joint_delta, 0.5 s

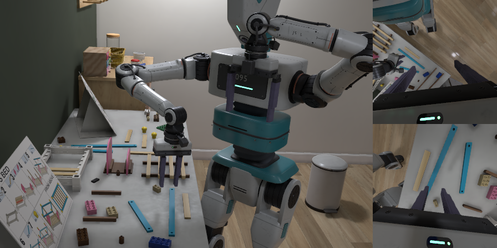R joints 84 36 -106 119 -106 78 30, 358 -133 82, 2 -4 -100, 82 -56 4, 42. L joints 135 40 -98 111 129 -97 71, 340 151 418, 0 0 -100, 0 100 0, 128. Torso joints 388. Base. Camera 1367 714 772, -75 -58 -33, -63 78 6

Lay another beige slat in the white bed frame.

R446394507465474487707500 L500500500500500500500500 B500500500
